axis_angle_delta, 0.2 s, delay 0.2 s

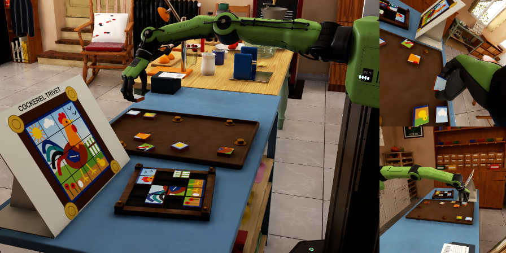R 346 -755 113, 0 1 -100, 100 -6 0, 40, tips 15 18 124, 24 72 125, 7 74 125, -11 43 56. Base. Camera 1441 333 605, -74 -57 -37, -61 79 1

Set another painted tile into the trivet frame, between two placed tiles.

position: 0.0 0.0 4.1; rotation: -0.88 0.01 -0.48 0.2; gripper: 2.5; thumb: 0.1 1.2 -0.2; index: -0.1 -0.6 -0.1; middle: 0.0 -0.7 -0.2; ring: 0.0 0.0 0.0
base: 0.0 0.0 0.0
